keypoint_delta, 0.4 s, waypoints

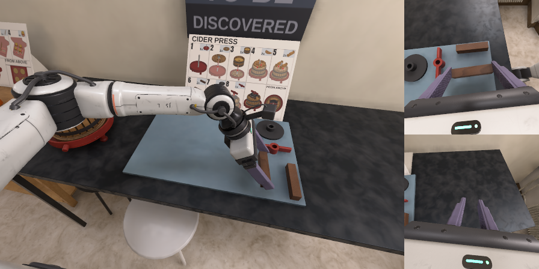R 543 296 201, 33 74 58, 87 0 -49, 34. L 183 429 287, 58 81 -8, -14 1 -99, 109. Base. Head 12 46. Camera 495, 0 72 70, 100 0 0

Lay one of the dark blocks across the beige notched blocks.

R500500500499499500499499500 L368463513545499565450500541 B500500500 E499500
